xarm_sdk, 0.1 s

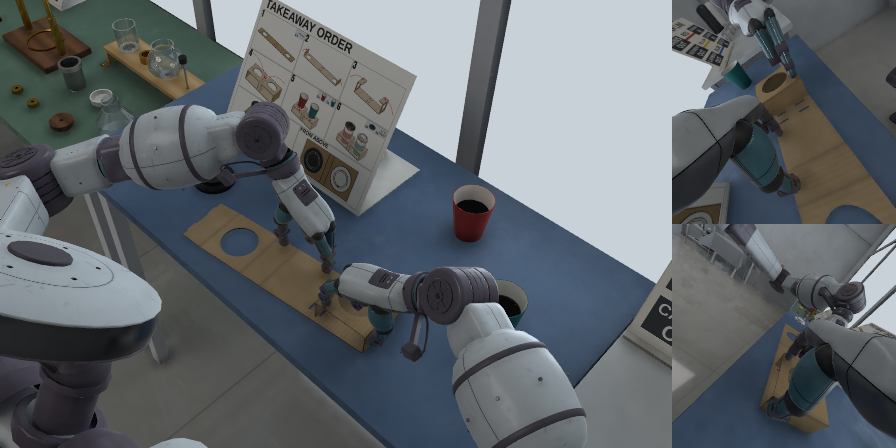R 589 -72 65, 0 28 -96, 0 96 28, 55, tips 22 6 153, 22 109 154, 9 54 91. L 680 102 26, 0 7 -100, -2 100 7, 54, tips 22 -7 153, 22 -108 155, 8 -55 93. Base. Camera 9 -501 1067, 54 42 -73, 62 -79 0
right.set_servo_cartesian([588.8, -72.2, 64.8, 163.5, 0.3, -179.9])
right.set_gripper_position(391)
right.move_thumb(21.5, 6.2, 153.3)
right.move_index(21.6, 108.5, 154.5)
right.move_middle(8.6, 54.2, 90.7)
left.set_servo_cartesian([679.8, 102.0, 26.4, 175.9, 0.1, -179.1])
left.set_gripper_position(382)
left.move_thumb(21.8, -7.5, 153.1)
left.move_index(21.6, -108.2, 154.5)
left.move_middle(8.4, -54.6, 92.7)
base.move(0.0, 0.0, 0.0)

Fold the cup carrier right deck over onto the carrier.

right.set_servo_cartesian([589.9, -72.1, 69.1, 163.8, 0.1, -179.9])
right.set_gripper_position(375)
right.move_thumb(21.4, 7.4, 153.4)
right.move_index(21.6, 108.5, 154.8)
right.move_middle(8.6, 54.2, 90.5)
left.set_servo_cartesian([679.1, 102.4, 19.8, 174.6, 0.0, -179.2])
left.set_gripper_position(383)
left.move_thumb(21.7, -8.0, 153.1)
left.move_index(22.2, -109.1, 155.2)
left.move_middle(8.4, -54.6, 92.6)
